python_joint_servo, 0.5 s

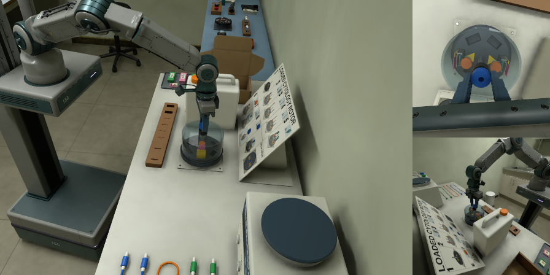R joints 22 60 33 69 147 -60 169, 705 -46 147, 0 0 -100, -43 90 0, 31. Torso joints 583. Base. Camera 903 -927 857, -16 75 -65, 97 25 6
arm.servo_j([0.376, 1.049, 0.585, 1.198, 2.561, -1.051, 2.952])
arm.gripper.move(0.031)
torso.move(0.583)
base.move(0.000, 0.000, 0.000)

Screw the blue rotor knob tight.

arm.servo_j([0.428, 1.075, 0.684, 1.209, 2.459, -1.086, 2.469])
arm.gripper.move(0.046)
